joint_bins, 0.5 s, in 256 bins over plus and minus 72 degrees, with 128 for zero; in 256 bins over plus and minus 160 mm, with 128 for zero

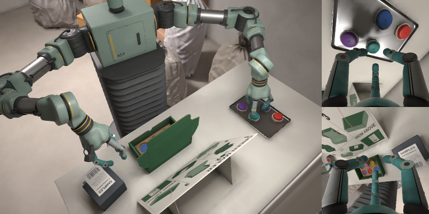R joints 101 54 -87 101 -108 86 -20, 562 -231 251, 33 33 -88, -64 -60 -47, 42, tips 0 -29 147, 25 15 147, -25 14 147. L joints 87 61 -93 93 -130 94 70, 539 420 82, 17 9 -98, 42 90 16, 43, tips 0 30 147, 25 -15 146, -25 -14 146. Torso joints 353. Base. Camera 960 -227 937, -58 24 -78, 44 89 -5

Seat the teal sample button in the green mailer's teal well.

128 128 128 128 128 128 128 76 128 128 128 128 128 128 128 128 128 125 125 128 122 131 127 124 77 128 128 128 128 128 128 128 128 128 128 128 128 128
